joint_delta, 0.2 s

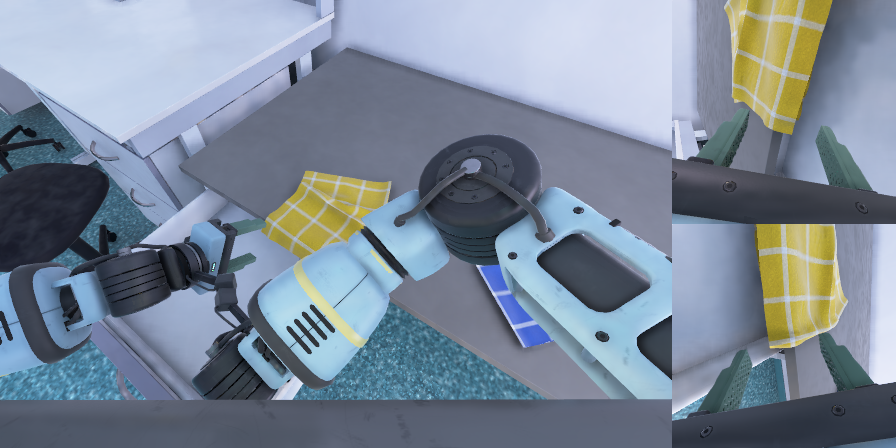R joints 112 -16 -121 103 47 -112 59, 406 35 788, 75 -34 -57, 52 -23 82, 70. L joints 68 58 -70 124 19 -36 -45, 499 156 787, 65 -51 -57, -45 35 -82, 70. Torso joints 374. Base. Head 0 54. Camera 199 0 1265, 58 0 -81, 0 -100 0

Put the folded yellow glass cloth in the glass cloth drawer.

R497503495497496506499500 L493494502490489508502500 B500500500
